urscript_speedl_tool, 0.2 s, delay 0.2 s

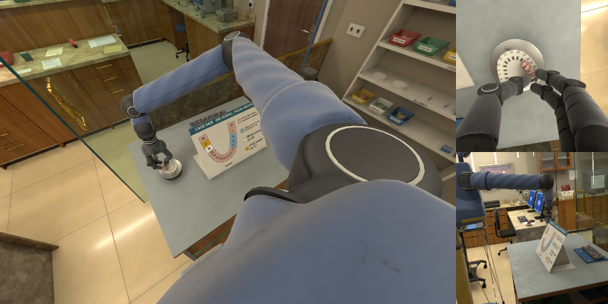R -351 768 516, -1 100 -2, -95 -2 -31, 3, tips 0 -15 177, 15 15 179, -15 7 177. Base. Head -45 52. Camera 1727, 0 79 61, 100 0 0

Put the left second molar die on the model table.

speedl(in_tool([-0.002, -0.002, -0.001, 0.00, 0.00, 0.00]), a=5)
rq_move(249)
set_thumb([0.000, -0.020, 0.005])
set_index([0.000, 0.035, 0.010])
set_middle([0.000, 0.006, 0.000])
set_base([0.000, 0.000, 0.00])
set_head([0.00, 0.00])
